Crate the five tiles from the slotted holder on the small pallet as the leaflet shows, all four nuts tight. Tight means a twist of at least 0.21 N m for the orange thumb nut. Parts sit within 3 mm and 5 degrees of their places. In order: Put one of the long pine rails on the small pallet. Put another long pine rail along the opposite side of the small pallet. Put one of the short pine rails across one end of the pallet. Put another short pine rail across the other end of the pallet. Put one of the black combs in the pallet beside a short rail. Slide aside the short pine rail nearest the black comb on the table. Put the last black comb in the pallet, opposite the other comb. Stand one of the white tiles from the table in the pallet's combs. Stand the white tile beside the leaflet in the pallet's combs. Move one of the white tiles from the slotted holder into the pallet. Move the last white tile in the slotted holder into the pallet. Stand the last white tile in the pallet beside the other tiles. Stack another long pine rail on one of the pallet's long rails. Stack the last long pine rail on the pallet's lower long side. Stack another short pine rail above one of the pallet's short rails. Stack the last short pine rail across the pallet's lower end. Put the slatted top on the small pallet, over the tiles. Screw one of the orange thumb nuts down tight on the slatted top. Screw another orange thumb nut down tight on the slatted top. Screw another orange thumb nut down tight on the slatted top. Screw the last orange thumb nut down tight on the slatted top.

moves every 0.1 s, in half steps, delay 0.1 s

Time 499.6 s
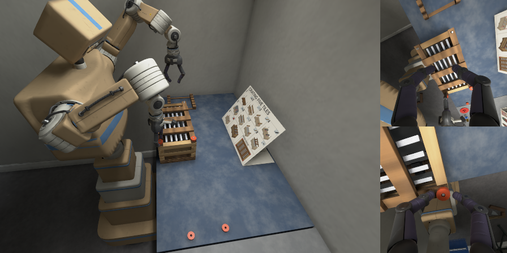C542 R467657400500600499509499400036t500474646i500526647e472552358 L482614476500600500598500479034t500526646i500475646e436536507

R498498498502374500500
R498498498500376500500e489486509
R498496498500376500500
R498498498500374500500
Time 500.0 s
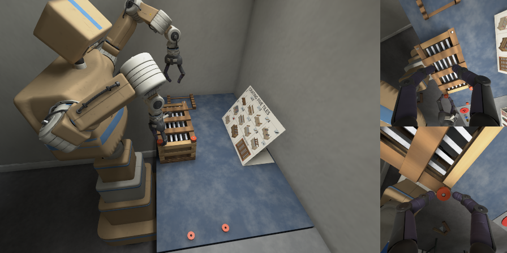C542 R467657400501600499583499444036t500474646i500526647e469549359 L482614475500600500598500479034t500526646i500475646e436536507

R498502498500378502500
R498504498500384500500e491492511
R498504498500422500500
hold
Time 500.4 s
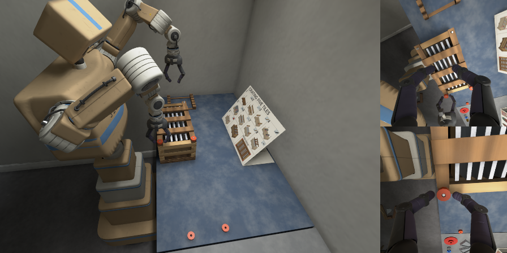C542 R467658400501600500597499524036t500474646i500526647e467547361 L482614476500600500598500479034t500526646i500475646e436536506

hold
hold
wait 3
Rt500504500i500495500
hold
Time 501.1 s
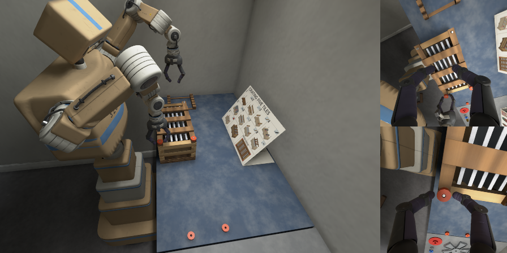C542 R467658400500600500596500529035t500474646i500526647e468547361 L482614476500600500598500479034t500526646i500475646e436536506

Rt500504500i500495500
Rt500500501i500498499
Rt500507498i500489496
Rt500514495i500478492
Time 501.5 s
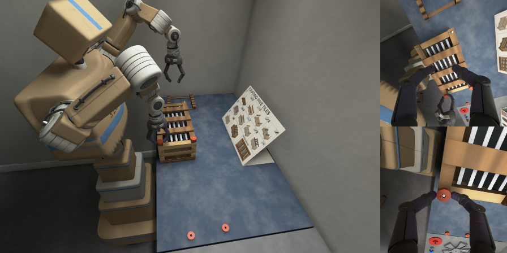C542 R467658400501600500596500529026t500478646i500521646e468547361 L482614476500600500598500479034t500526646i500475646e436536506

Rt500519492i500471487
Rt500517493i500473488
R498498498500524500500i500474489
R498498498502566500500t500516494i500476490
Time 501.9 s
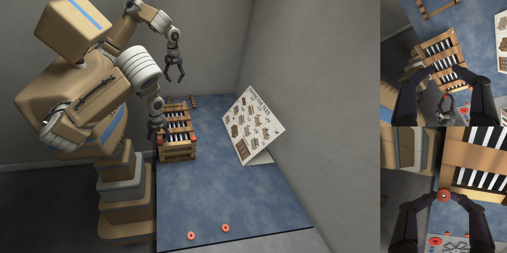C542 R467658400500600499597500523022t500480645i500519645e468547361 L482614476500600500598500479034t500526646i500475646e436536507

R498498498502600500500t500515495i500477491
R496498498502614500500t500514495i500478491e510512493
R498496500500614498500i500479492
R498498500500618498500t500513495i500480492
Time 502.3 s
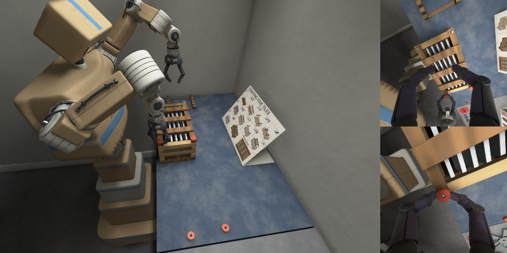C542 R467658400501600500587499451022t500480645i500519646e470549360 L482614475500600500598500479034t500526646i500475646e436536507

R498498498500616500500t500512496i500481493
R498498498502618500500i500482493
R498498498500616498500t500511496e508512497
R498498498500614498500i500483494
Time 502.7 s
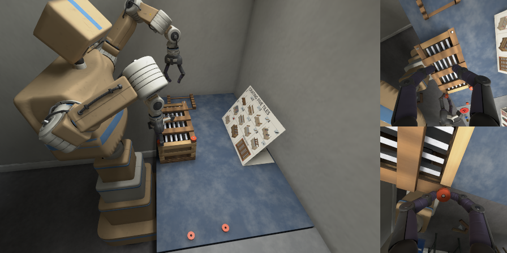C542 R467658400501600500524500403022t500480645i500519646e472553358 L482614475500600500598500479034t500526646i500475646e436536507

R498498498500616500500t500511496i500484494
R500498498502614500500
R500498498500614498500e506510498
R498496498500616498500
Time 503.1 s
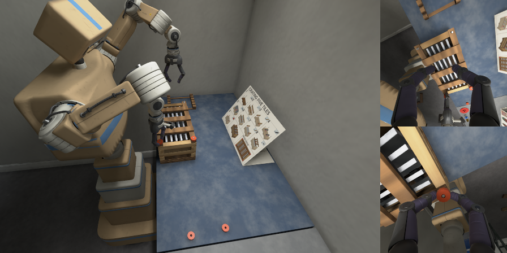C542 R467658400501600500446500416022t500480645i500519646e474555357 L482614476500600500598500479034t500526646i500475646e436536507

R498496498500618498500
R500498498500618500500
R500498496500618500500e508512495
R498496496500618500500
